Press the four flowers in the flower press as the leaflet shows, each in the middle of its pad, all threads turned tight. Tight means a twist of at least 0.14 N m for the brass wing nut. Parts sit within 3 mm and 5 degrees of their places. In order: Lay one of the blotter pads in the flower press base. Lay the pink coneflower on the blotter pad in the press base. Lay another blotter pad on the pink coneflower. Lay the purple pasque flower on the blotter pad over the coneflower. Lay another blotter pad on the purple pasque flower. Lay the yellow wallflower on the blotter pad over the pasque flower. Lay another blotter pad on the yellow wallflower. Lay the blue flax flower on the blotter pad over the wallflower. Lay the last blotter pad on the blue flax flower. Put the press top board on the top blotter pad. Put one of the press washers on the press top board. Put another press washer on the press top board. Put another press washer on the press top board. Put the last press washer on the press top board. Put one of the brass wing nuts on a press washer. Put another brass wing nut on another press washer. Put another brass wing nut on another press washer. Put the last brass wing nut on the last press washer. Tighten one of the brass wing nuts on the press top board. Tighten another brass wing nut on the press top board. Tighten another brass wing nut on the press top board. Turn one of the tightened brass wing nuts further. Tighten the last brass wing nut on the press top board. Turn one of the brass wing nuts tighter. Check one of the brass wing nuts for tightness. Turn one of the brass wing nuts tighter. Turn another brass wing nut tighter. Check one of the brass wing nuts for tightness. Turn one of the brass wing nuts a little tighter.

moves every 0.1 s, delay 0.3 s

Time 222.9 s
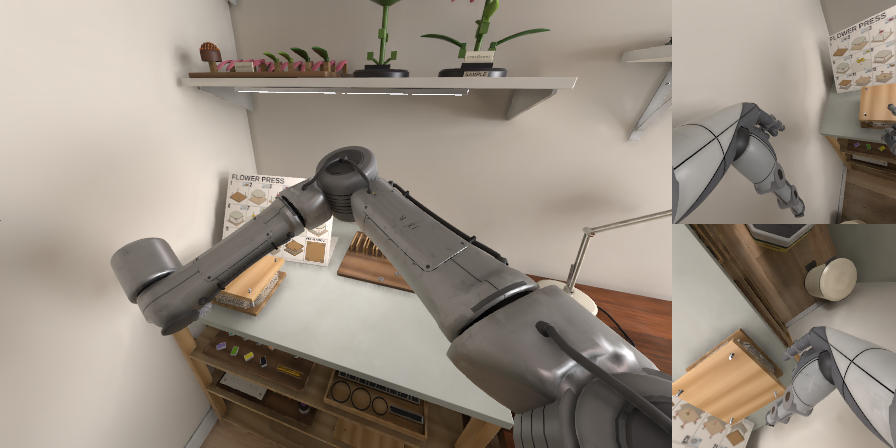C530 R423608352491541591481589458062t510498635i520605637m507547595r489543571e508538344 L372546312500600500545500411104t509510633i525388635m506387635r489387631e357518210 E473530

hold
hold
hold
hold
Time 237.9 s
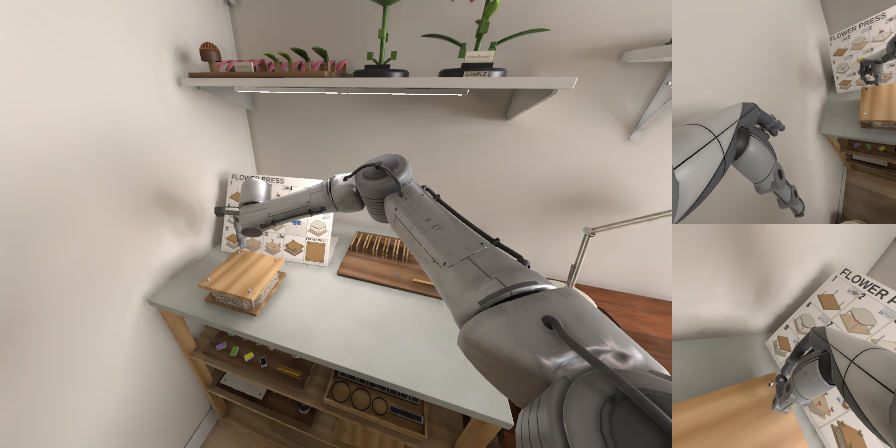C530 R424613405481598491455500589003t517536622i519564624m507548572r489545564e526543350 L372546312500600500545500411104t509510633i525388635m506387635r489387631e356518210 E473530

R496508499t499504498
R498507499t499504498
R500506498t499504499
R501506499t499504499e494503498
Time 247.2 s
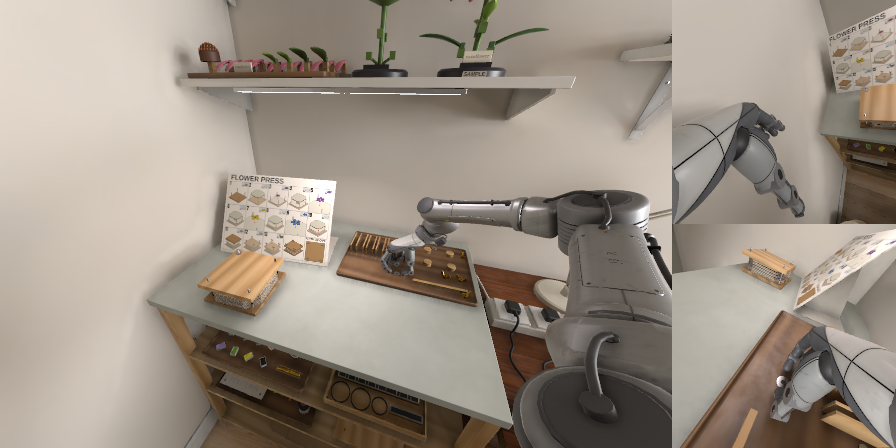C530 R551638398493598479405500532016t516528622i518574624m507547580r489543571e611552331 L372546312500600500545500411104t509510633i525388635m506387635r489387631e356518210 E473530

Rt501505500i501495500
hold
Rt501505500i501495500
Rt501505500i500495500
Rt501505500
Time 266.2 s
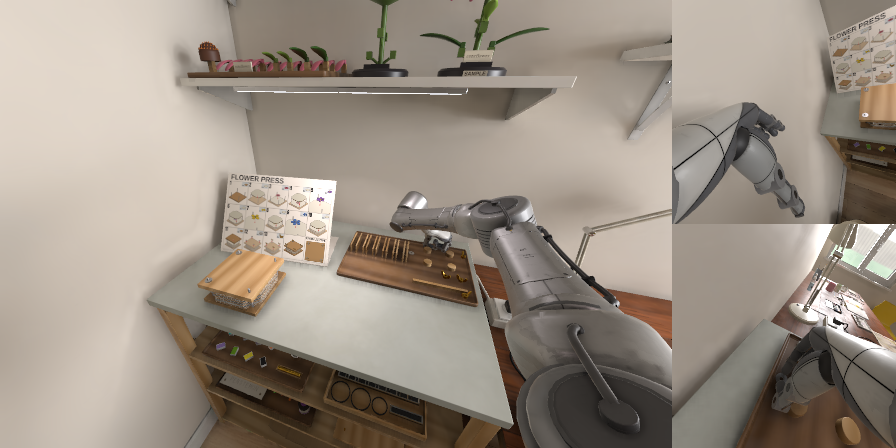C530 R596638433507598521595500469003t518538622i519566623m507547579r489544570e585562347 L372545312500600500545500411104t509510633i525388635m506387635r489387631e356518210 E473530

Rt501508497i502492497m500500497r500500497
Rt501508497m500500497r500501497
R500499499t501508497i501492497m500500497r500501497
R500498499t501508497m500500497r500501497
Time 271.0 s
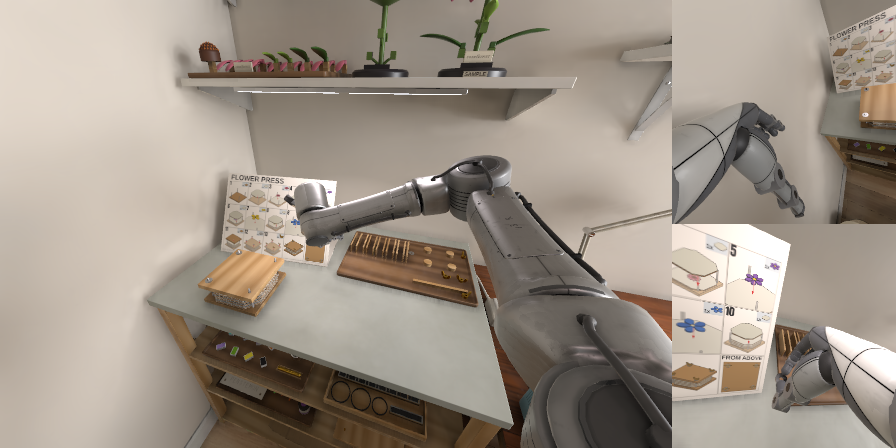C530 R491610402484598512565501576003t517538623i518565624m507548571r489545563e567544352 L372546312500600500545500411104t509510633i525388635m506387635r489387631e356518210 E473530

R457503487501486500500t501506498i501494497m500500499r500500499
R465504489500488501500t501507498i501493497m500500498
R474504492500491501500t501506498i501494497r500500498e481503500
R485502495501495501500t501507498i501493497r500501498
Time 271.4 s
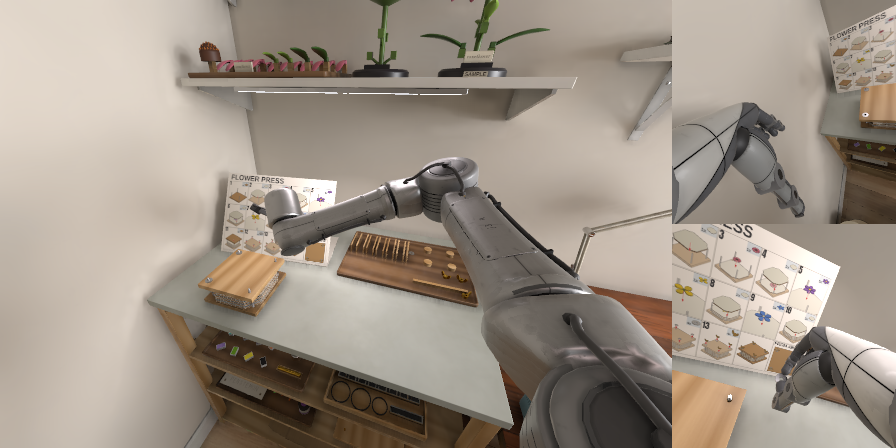C530 R469611395481598509545500589003t517538623i518565624m507548571r489546564e554545353 L372546312500600500545500411104t509510633i525388635m506387635r489387631e356518210 E473530

R492501497501497501500t501504498i501496498r500500499
R497499499m500500501r500500501
Rm500500502r500499502
Rt501504499
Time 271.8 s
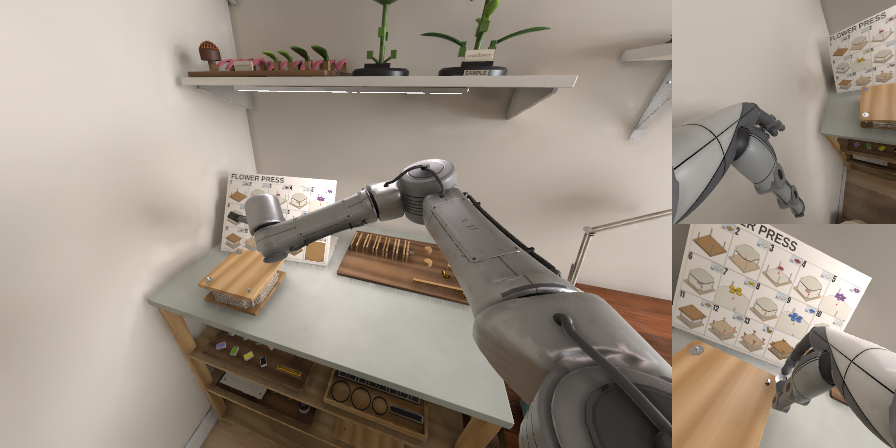C530 R457612392480598507533500594003t517538623i518565624m507548570r489546562e546546354 L372545312500600500545500411104t509510633i525388635m506387635r489387631e356517210 E473530

hold
hold
hold
hold
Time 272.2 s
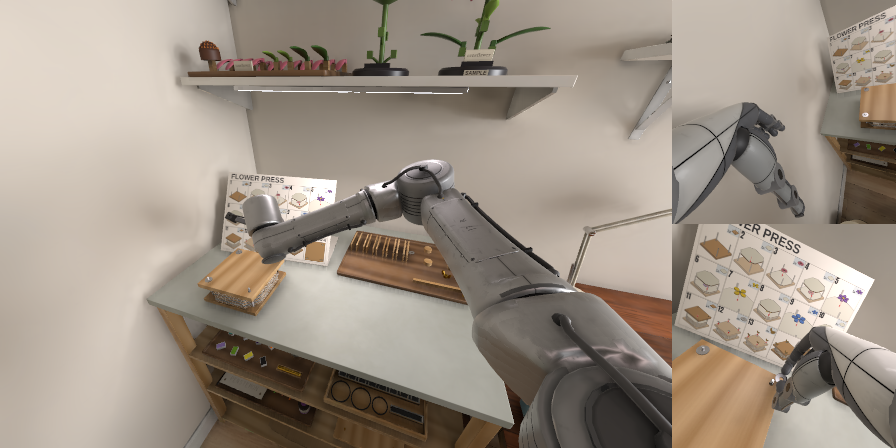C530 R455612392479598507532500595003t518538622i519565624m507548571r489545563e546546354 L372545312500600500545500411104t509510633i525388635m506387635r489387631e356517210 E473530

R503499500
hold
hold
hold
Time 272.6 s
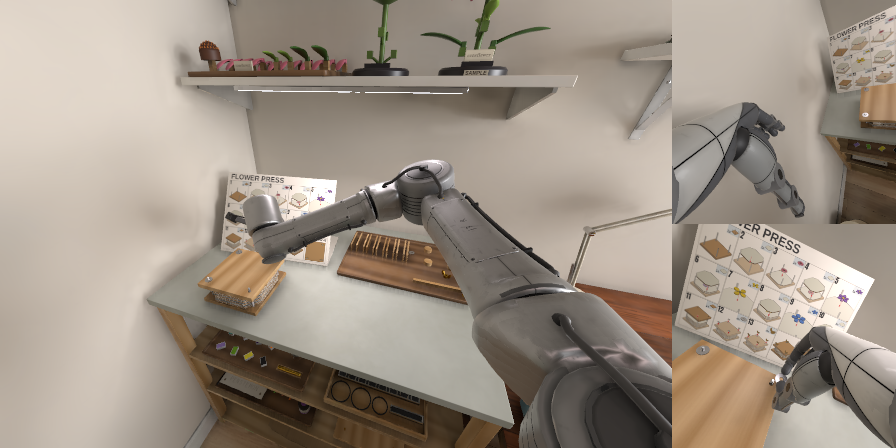C530 R455612392479598507532500595003t517537623i519565624m507548571r489545563e546546354 L372545312500600500545500411104t509510633i525388635m506387635r489387631e356517210 E473530

R501501500
R500504502
R498507503
R497508504
R498508503
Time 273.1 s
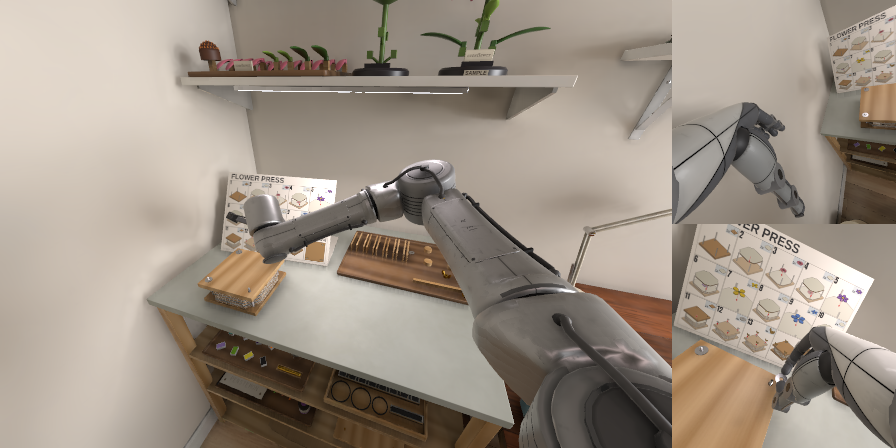C530 R456612392479598507532500595003t517537623i519565624m507548571r489545563e546546354 L372545312500600500545500411104t509510633i525388635m506387635r489387631e356517210 E473530

R500507502
R501506500
R502506499
R502506499
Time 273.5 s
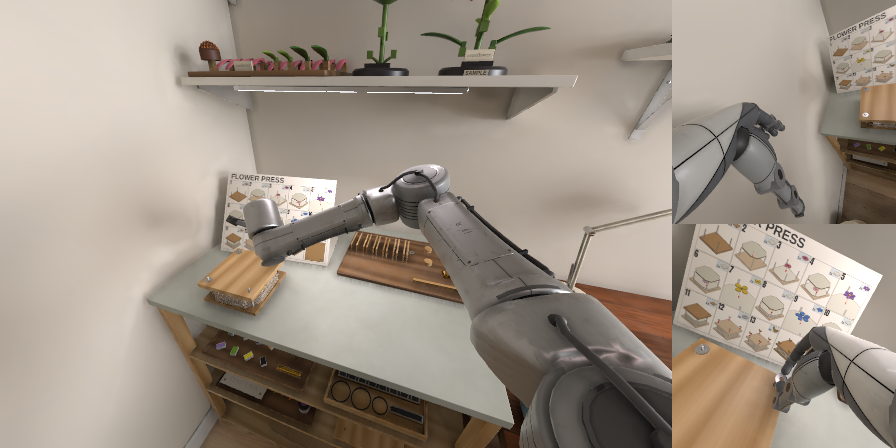C530 R454616394479598507532500595003t517537623i519565624m507548571r489545563e544549354 L372545312500600500545500411104t509510633i525388635m506387635r489387631e356517210 E473530

R501506499
R501505499
R501503500m500500501r500500501
Rt500504499i500499500
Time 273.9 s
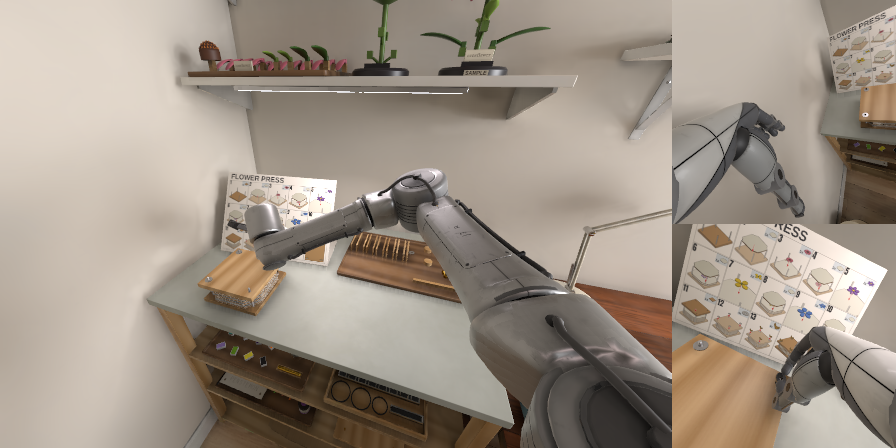C530 R454619394479598507532500595003t517538623i519565623m507548571r489545563e544551354 L372545312500600500545500411104t509510633i525388635m506387635r489387631e356517210 E473530

Ri500498500m499500500
Rt500505498m500500498r500500499
Rt500506498i500497499m500500497r500501498
Rt500505498i500498499m500500498
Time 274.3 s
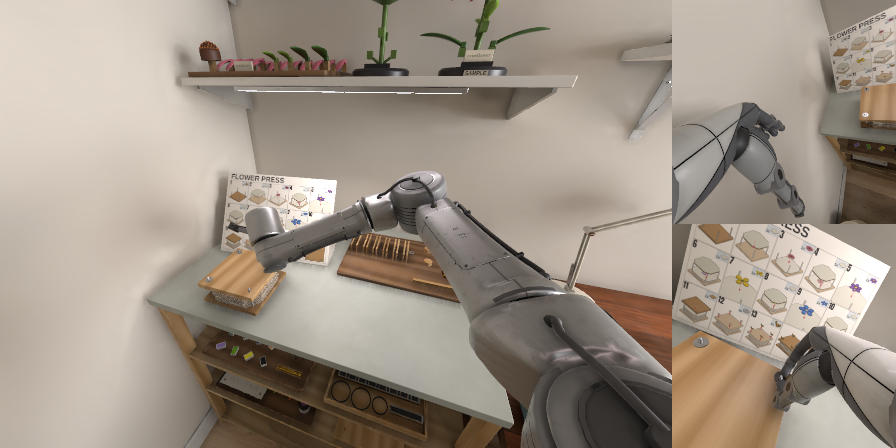C530 R454620394479598507532500595000t518539622i519561622m507548572r489545564e544552354 L372545312500600500545500411104t509510633i525388635m506387635r489387631e356517210 E473530

Rt500502500i500499500m500500501r500500501
Rt500499500i500501500
Ri500502500m500500502
Rt500499500
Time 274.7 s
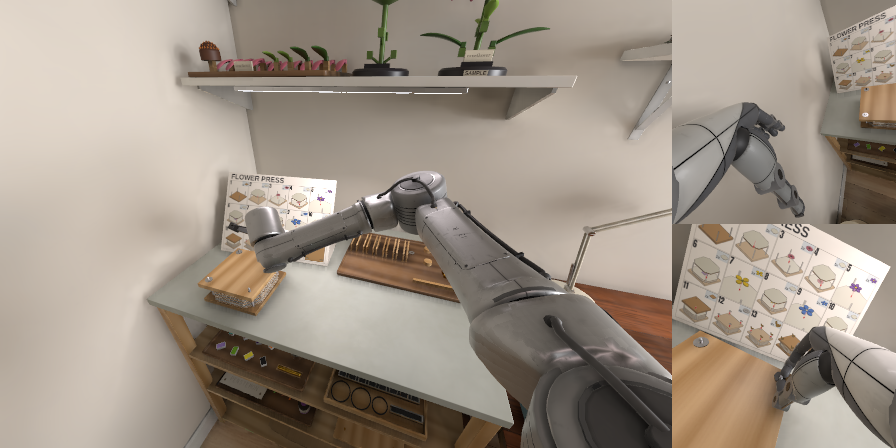C530 R454620394479598507532500595000t518539622i519560622m507548570r489546562e544552354 L372545312500600500545500411104t509510633i525388635m506387635r489387631e356518210 E473530

Rt500499500i500502500
Rt499497500i499504500
Rt499493500i499507501m500500502r500499502
Rt499493500i499507502r500498505
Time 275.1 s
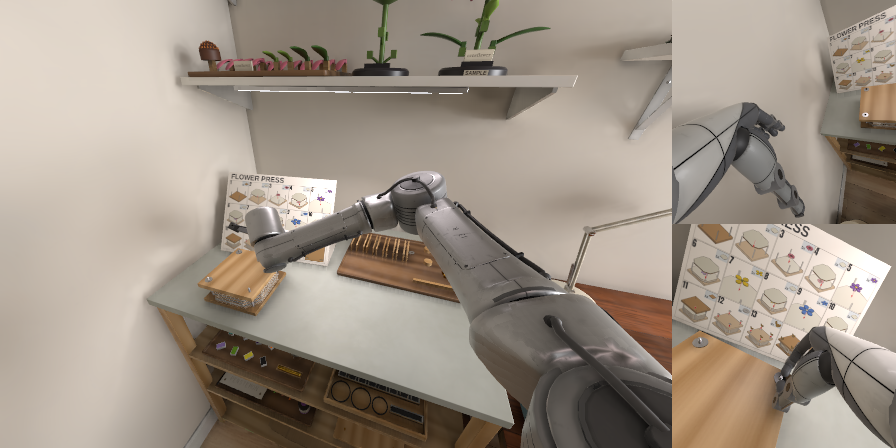C530 R454620394479598507532500595001t518538622i519562622m507548571r489545564e544552354 L372545312500600500545500411104t509510633i525388635m506387635r489387631e356517210 E473530

Ri499506502m500500506r500499505
Ri499503501m500500506r500499505
Rm500499505
Ri500501500m500500502
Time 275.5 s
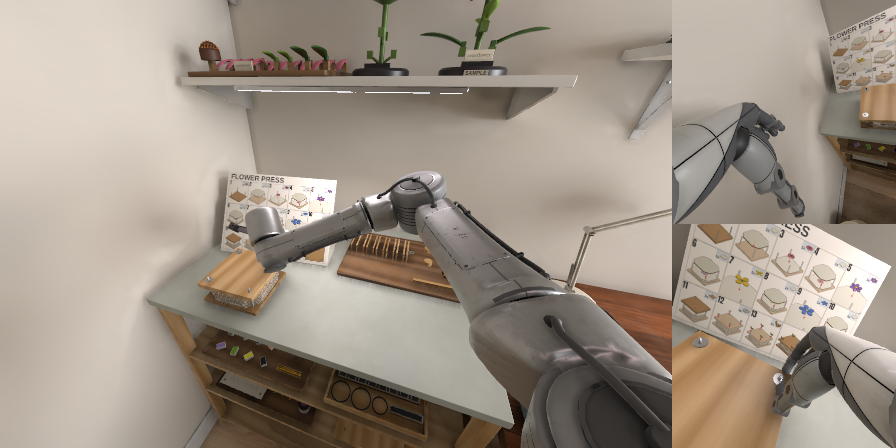C530 R454620394479598507532500595010t517532622i518568623m507548573r489544566e544552354 L372545312500600500545500411104t509510633i525388635m506387635r489387631e356517210 E473530

Rm500500502
hold
R501498499
R501496499
R502491499
R502486499
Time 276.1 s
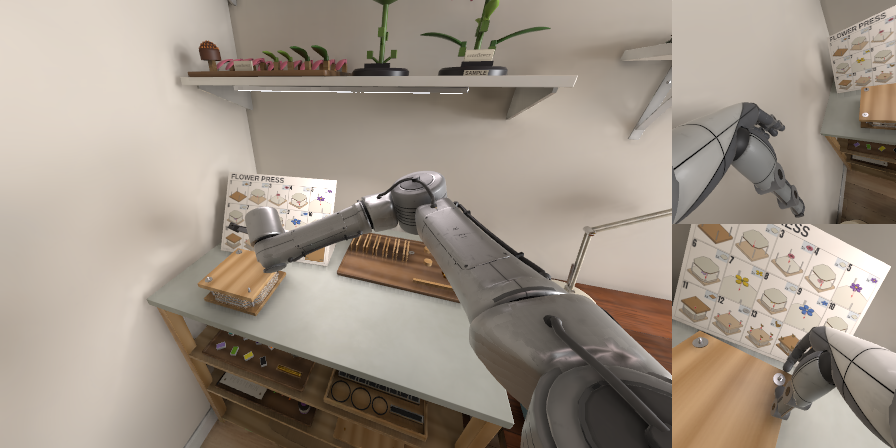C530 R454620394479598507532500595013t516530622i518572624m507547580r489543571e544552354 L372545312500600500545500411104t509510633i525388635m506387635r489387631e356517210 E473530

R504482497e503489500
R506480496e504485499
R507482496e504489499 Le500500503
R506488496
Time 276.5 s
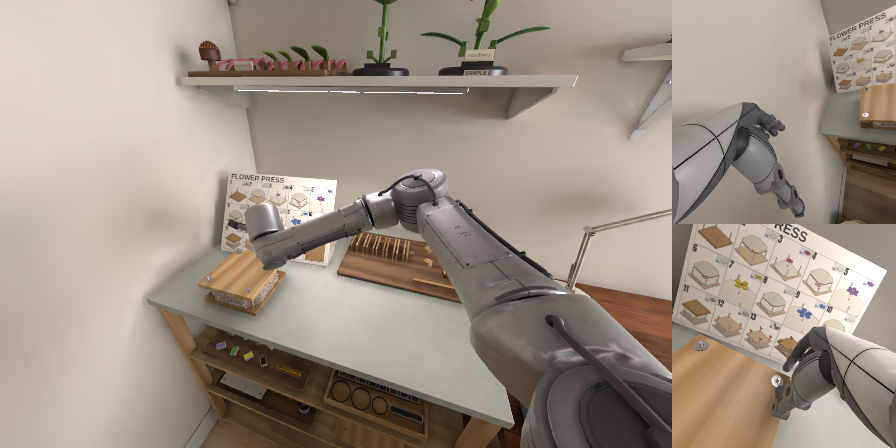C530 R454617394479598507532500595013t516530622i518572624m507547580r489543571e545550354 L372545312500600500545500411104t509510633i525388635m506387635r489387631e356517210 E473530

R504491499
hold
R501499499
hold
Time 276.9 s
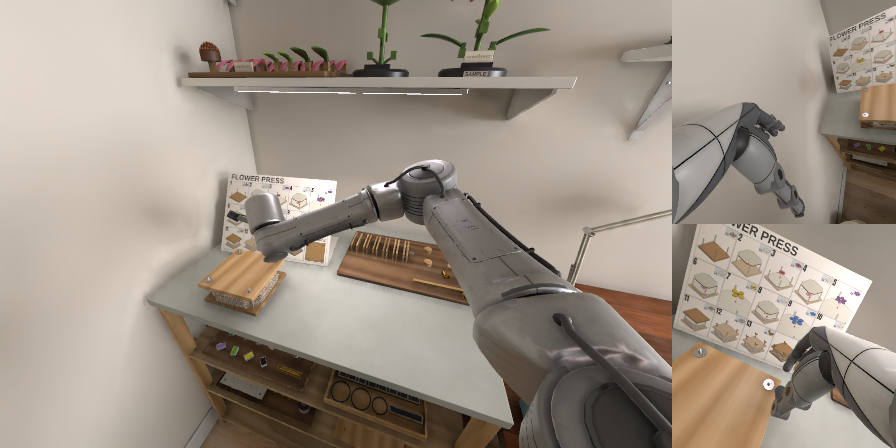C530 R456611392479598507532500595013t516530622i518572624m507547580r489543571e547546354 L372546312500600500545500411104t509510633i525388635m506387635r489387631e356518210 E473530

R501499499
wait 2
R507499502500500499500t500498500i500502500
R515499505500500498500
R527499509500500496500
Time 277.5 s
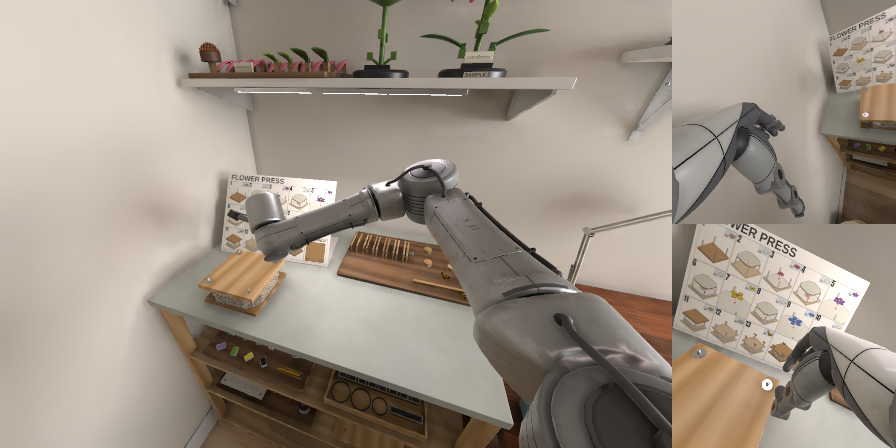C530 R457611392479598507532500595013t516530622i518572624m507547580r489543571e547546354 L372546312500600500545500411104t509510633i525388635m506387635r489387631e356518210 E473530

R538499512501499495500t500499500
R549498515501500495500e532493497
R555497516501500494500e536491495
R556495515501500494500e539491493
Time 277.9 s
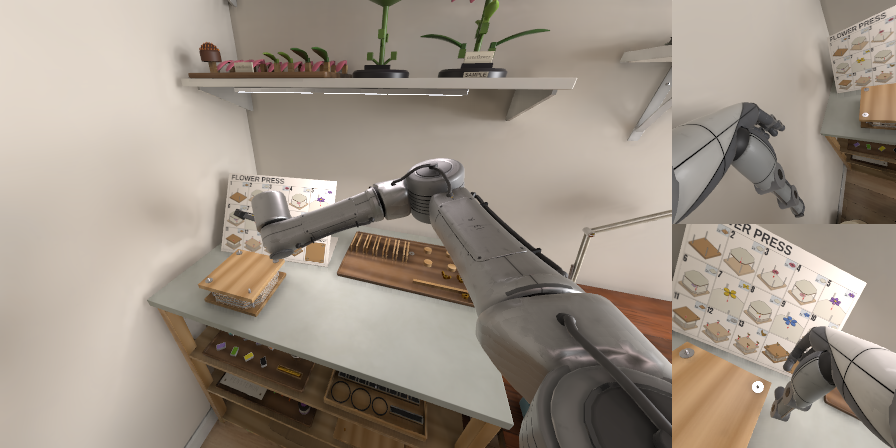C530 R463611394482598507532499595016t516528622i518574624m507547580r489543571e551545354 L372546312500600500545500411104t509510633i525388635m506387635r489387631e356518210 E473530

R556495513501500495500e540492491
R557495512501500496500
R557496512500500496500
R558497512500500497500
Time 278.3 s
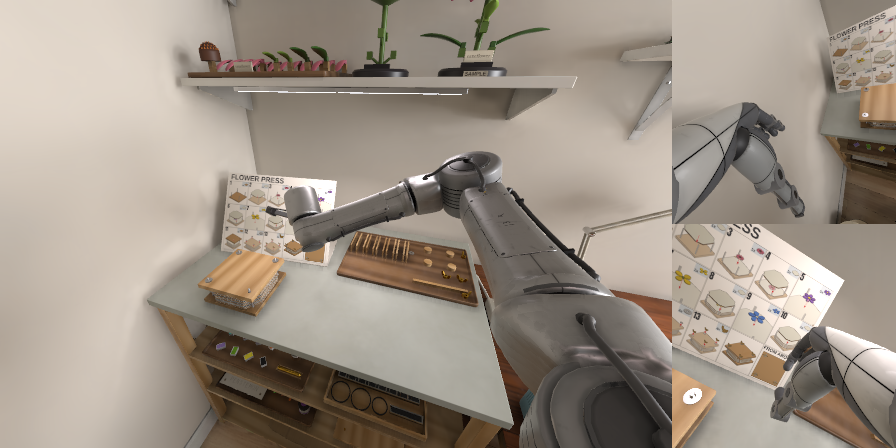C530 R484609401490599509531494595017t516528622i518574624m507547580r489543571e567542351 L372546312500600500545500411104t509510633i525388635m506387635r489387631e356517209 E473530

R558498512e539495483
R558499511e538496481
R557500511500500501500e537496479
R557503511500500502500
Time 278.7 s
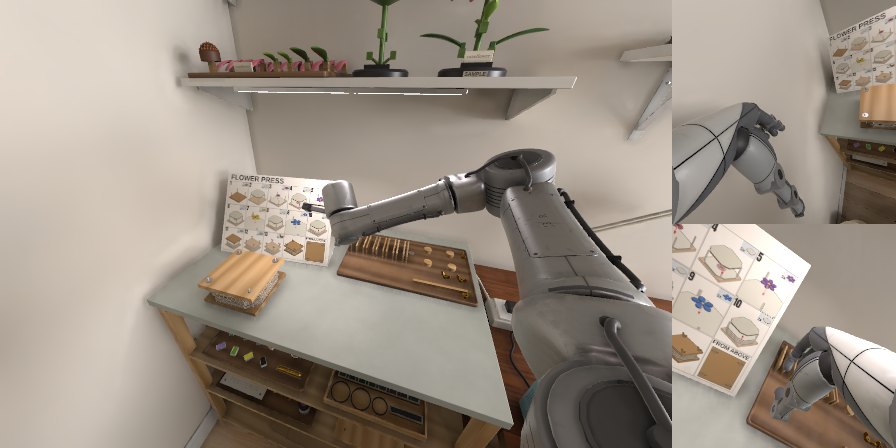C530 R508608406496599510530492595017t516528622i518574624m507547580r489543571e585539346 L372546312500600500545500411104t509510633i525388635m506387635r489387631e356518210 E473530

R557505512500500503500
R557508513500500503500
R556512513499500504500
R553517513499501505500
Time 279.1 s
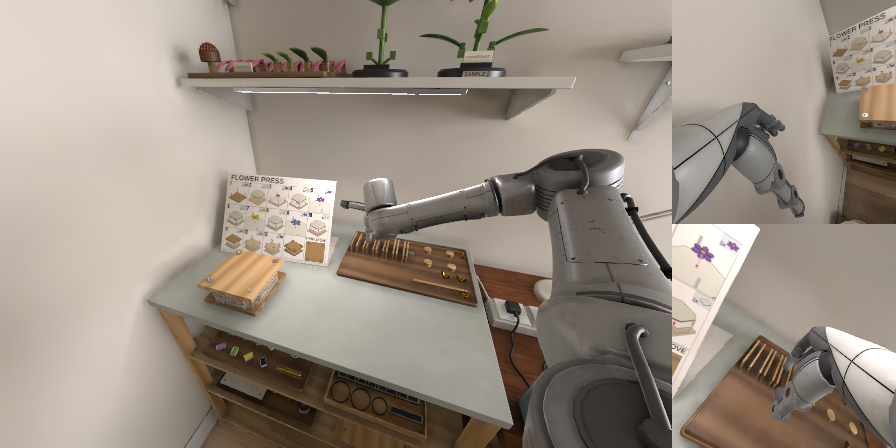C530 R532609412494599509530493595017t516528622i518574624m507547580r489543571e602538336 L372546312500600500545500411104t509510633i525388635m506387635r489387631e356518210 E473530

R550522514500501505500e514503488
R545525513500501505500
R538526512500500505500
R528525510500500504500
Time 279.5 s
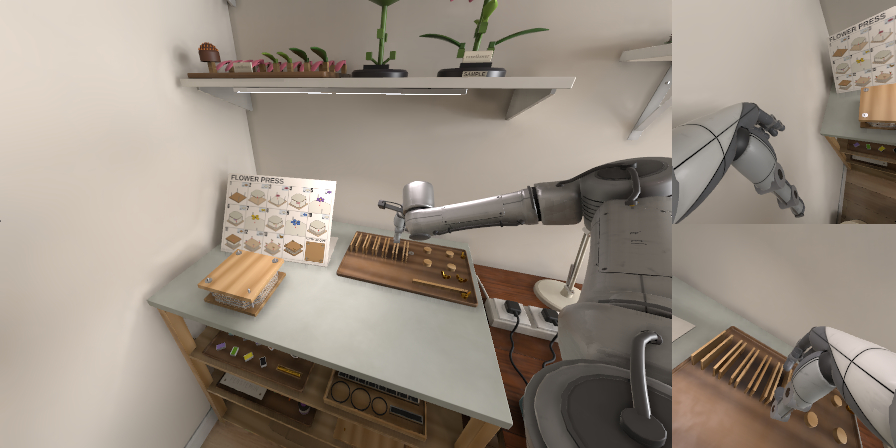C530 R555614417489599508531496595017t516528622i518574624m507547580r489543571e613538327 L372546312500600500545500411104t509510633i525388635m506387635r489387631e356518210 E473530

R520521508500500503500
R512514505500501502500
R506508502500501502500
hold
